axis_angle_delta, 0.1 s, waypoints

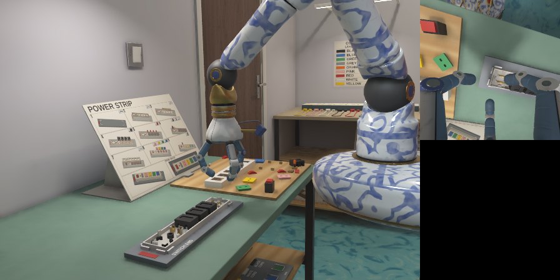R 412 211 84, 0 0 -100, 27 96 0, 55, tips 0 -36 137, 30 18 137, -31 18 137. Base. Camera 10 1022 348, 47 -86 -19, -88 -47 -4

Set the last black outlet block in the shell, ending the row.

position: -0.3 -2.7 0.0; rotation: -0.03 0.03 -1.00 9.3; gripper: 5.5; thumb: 0.0 0.0 -0.1; index: 0.1 0.0 0.0; middle: 0.0 0.0 0.0
base: 0.0 0.0 0.0
